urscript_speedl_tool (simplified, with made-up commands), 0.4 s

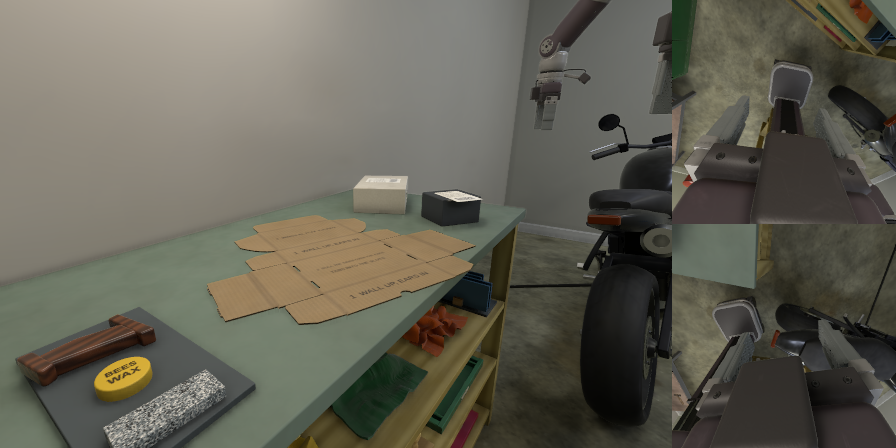R 651 36 1112, 0 100 0, 32 0 95, 94. L 478 -7 494, 0 100 0, 32 0 95, 94. Base. Camera 285, -1 30 96, 100 2 0

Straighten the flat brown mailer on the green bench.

right: speedl(in_tool([0.009, -0.082, -0.001, 0.00, 0.00, 0.07]), a=5)
right: rq_move(138)
left: speedl(in_tool([0.032, -0.003, 0.008, 0.01, 0.00, 0.07]), a=5)
left: rq_move(129)
set_base([0.000, 0.000, 0.000])
